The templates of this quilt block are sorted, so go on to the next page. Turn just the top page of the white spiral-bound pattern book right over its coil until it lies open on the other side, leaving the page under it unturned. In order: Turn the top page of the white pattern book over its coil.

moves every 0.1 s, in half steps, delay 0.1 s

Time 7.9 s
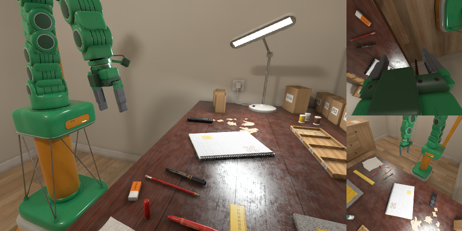C518 R452543391515599503418511556094e404427417

hold
R517502509500486498500
R544508526498464494500
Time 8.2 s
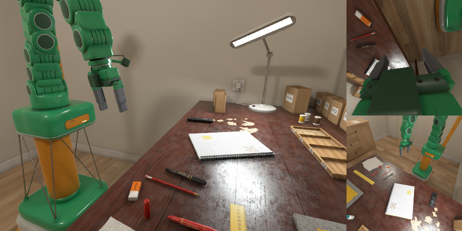C518 R452543391515599503417511555094e404427417

R568514540496446492500
R583518547493434490500
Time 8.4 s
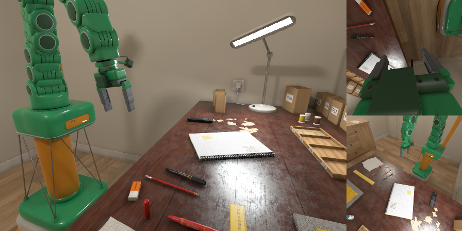C518 R458544395516599504409513540094e406428416

R595524553493424486500
R603528558493420484500
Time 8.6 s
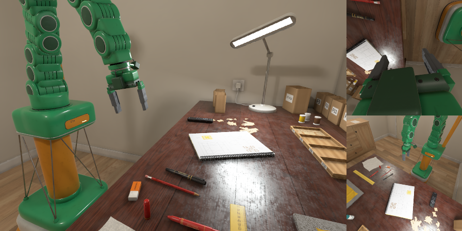C518 R468546400518598506403517514094e411430416

R606528560491420482500
R606530562489420481500
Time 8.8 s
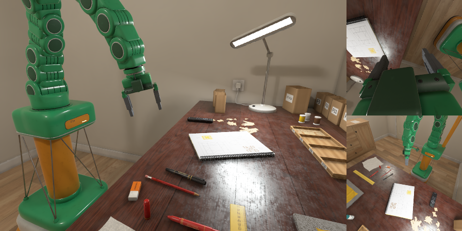C518 R480549406521597510404523483094e418435415

R603532558489422479500
R597530555489424479500
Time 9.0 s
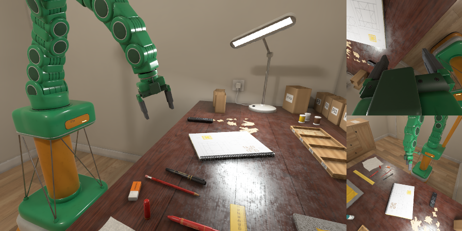C518 R492553413524596512415527455094e425440416

R593530555487426479500
R593532553485426477500
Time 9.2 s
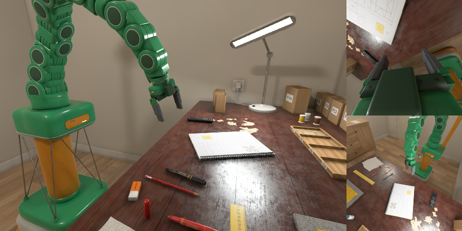C518 R502556419527595516434530431094e431446417

R589534553483426475500
R583532547482428473500
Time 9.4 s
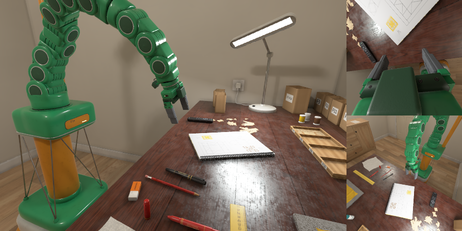C518 R512560424530594518459530414094e438453419

R573534544483428475500
R570532538480430473500
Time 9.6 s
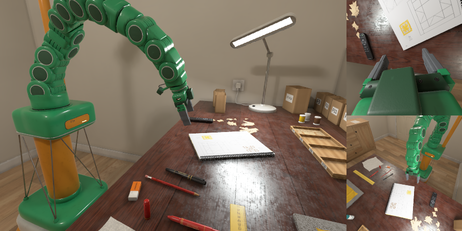C518 R521564429532592521487527405094e443459422

R564532534478430471500
R552532531478430471500
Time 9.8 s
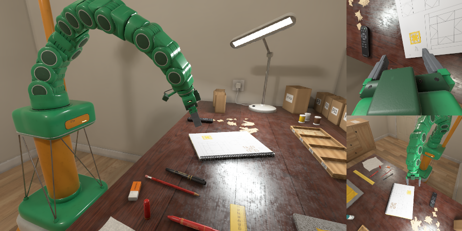C518 R528567433535591524515519403094e448466426

R544530526478434471500
R531526518478442473500
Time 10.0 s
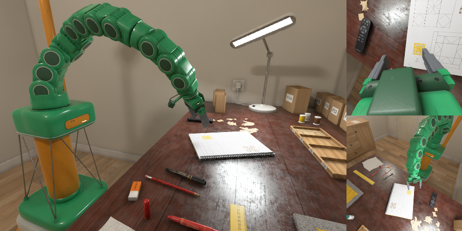C518 R534570436538589526542509410094e452471430

R521522513483452477500
R512518505489470485500
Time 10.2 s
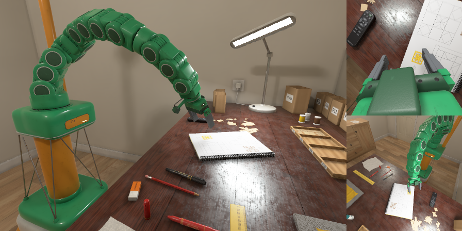C518 R536573438540587528561498420094e454476432

R508516502494486492500
R504508502
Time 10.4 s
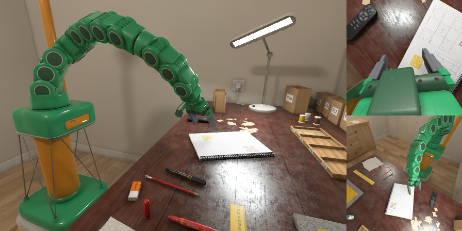C518 R538576439541587529568492427094e455478432

hold
hold
